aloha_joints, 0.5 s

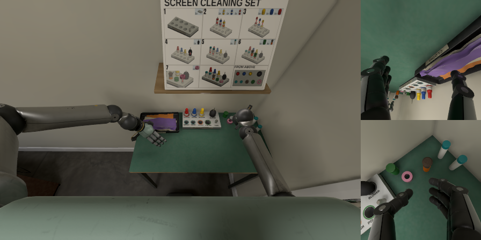R joints 5 22 -11 101 12 -80 127, 586 -371 114, 43 -32 -84, -58 -82 1, 33, tips 0 -26 145, 23 25 147, 0 25 147, -23 25 147. L joints 76 49 -112 103 -32 -11 -13, 518 150 94, 23 -39 -89, 85 52 -1, 126, tips 0 75 145, 23 -74 147, 0 -74 147, -23 -74 147. Torso joints 868. Base. Head 0 54. Camera 127 0 784, 58 0 -81, 0 -100 0
[1.332, 0.853, -1.957, 1.806, -0.566, -0.192, -0.228, 1.00, 0.000, 0.075, 0.145, 0.023, -0.074, 0.147, 0.000, -0.074, 0.147, -0.023, -0.074, 0.147, 0.095, 0.377, -0.188, 1.761, 0.210, -1.396, 2.211, 0.26, 0.000, -0.026, 0.145, 0.023, 0.025, 0.147, 0.000, 0.025, 0.147, -0.023, 0.025, 0.147, 0.868, 0.000, 0.000, 0.000, 0.001, 0.948]

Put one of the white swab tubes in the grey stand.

[1.331, 0.853, -1.957, 1.806, -0.566, -0.192, -0.228, 1.00, 0.000, 0.075, 0.145, 0.023, -0.074, 0.147, 0.000, -0.073, 0.147, -0.023, -0.074, 0.147, 0.108, 0.365, 0.006, 1.661, 0.260, -1.417, 2.189, 0.27, 0.000, -0.026, 0.144, 0.023, 0.025, 0.147, 0.000, 0.025, 0.147, -0.023, 0.025, 0.147, 0.868, 0.000, 0.000, 0.000, 0.001, 0.948]
